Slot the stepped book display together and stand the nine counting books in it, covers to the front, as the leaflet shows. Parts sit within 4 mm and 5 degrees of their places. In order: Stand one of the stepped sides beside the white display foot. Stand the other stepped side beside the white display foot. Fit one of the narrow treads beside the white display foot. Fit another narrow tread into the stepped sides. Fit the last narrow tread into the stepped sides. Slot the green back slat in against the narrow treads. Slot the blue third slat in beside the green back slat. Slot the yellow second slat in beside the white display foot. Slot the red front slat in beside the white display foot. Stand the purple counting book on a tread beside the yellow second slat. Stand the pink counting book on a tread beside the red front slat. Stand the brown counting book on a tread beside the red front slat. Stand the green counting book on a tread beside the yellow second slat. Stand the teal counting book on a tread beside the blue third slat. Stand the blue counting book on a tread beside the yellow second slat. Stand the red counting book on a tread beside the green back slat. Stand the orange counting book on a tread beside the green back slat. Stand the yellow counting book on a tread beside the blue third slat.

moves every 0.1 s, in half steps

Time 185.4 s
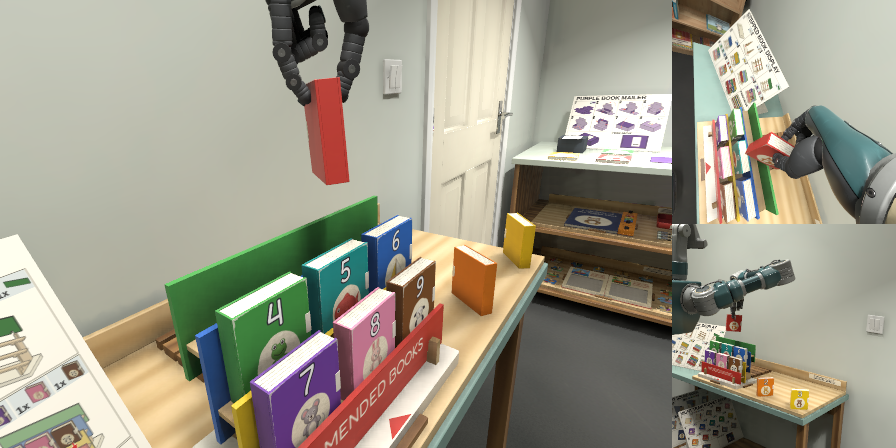C520 R493503339503600500401503489008t515531624i515563625m507545563r490543556l478542551e577440396

R440514435502572505500e393454417
R443524439502574505500e391470407
R447532444502572505500
R453540451502566505500
R462548459500554504500
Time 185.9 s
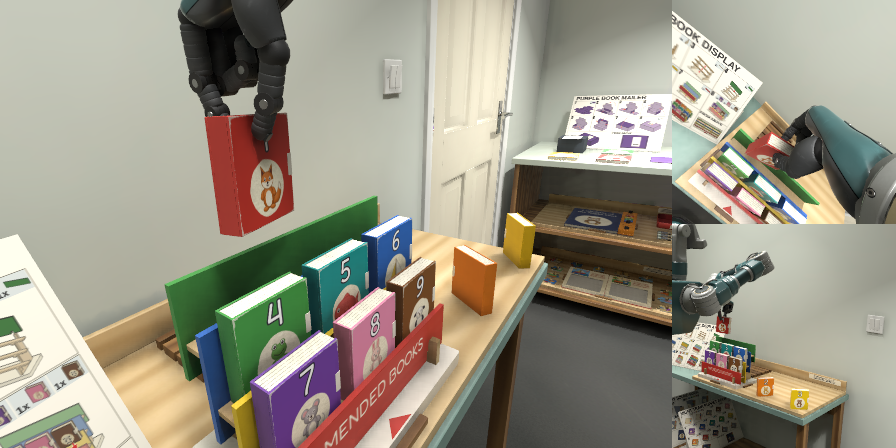C520 R478510324499600501413499550008t515531624i515563625m507545563r490543556l478542551e550434372

R471552469501540503500
R482550480501526503500e450548467
R494544489501514503500e467558496
R500532496499506502500e481554510
R500518500e491538512
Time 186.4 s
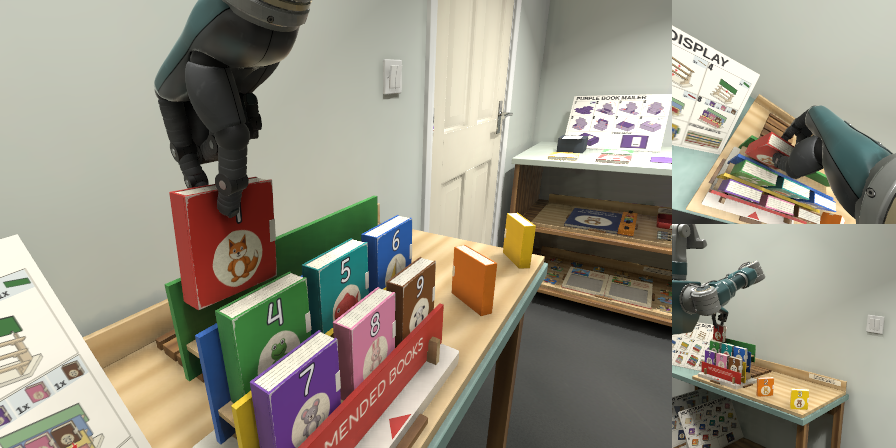C520 R473522319497600502427497568008t515531624i515563625m507545563r490543556l478542551e539445366

Re497520507
hold
hold
hold
R503500499
